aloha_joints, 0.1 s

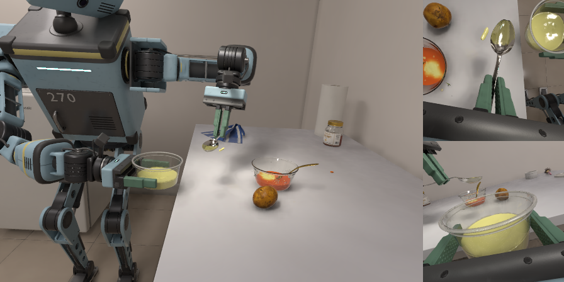R joints 76 -16 -69 60 -63 18 -84, 459 352 792, 11 99 0, 99 -11 0, 103. L joints 132 112 -88 126 95 -78 -3, 358 499 877, 34 -12 -93, -30 -95 1, 7. Torso joints 297. Camera 1107 474 1074, -96 1 -28, -1 100 5
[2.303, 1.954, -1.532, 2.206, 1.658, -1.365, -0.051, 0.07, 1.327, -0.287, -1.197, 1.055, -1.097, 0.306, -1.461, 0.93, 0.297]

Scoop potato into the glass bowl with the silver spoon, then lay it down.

[2.274, 1.770, -1.466, 2.214, 1.709, -1.484, -0.152, 0.00, 1.327, -0.286, -1.197, 1.057, -1.097, 0.306, -1.460, 0.88, 0.297]
